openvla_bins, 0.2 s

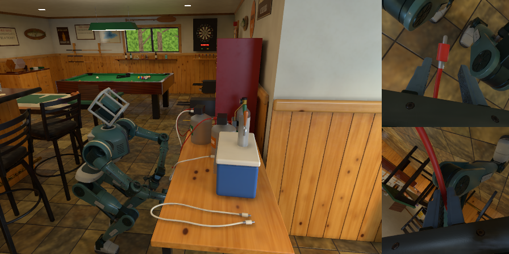R -244 535 1820, -50 15 85, -24 92 -30, 7. L -330 498 1776, -49 81 31, -24 -47 85, 42. Base. Camera 1605, -1 -93 -36

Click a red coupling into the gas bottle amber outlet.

128 128 128 128 128 128 0 118 139 128 118 120 122 97 128 128 128
